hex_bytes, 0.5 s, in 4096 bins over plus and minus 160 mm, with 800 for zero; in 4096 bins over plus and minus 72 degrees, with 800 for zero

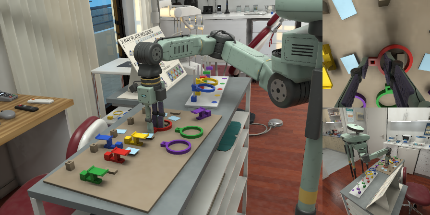R -54 440 957, 0 100 0, 55 0 83, 32. Base. Camera 468, -3 37 93, 100 7 0

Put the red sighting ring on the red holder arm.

903A0843280180288ECAB800800800
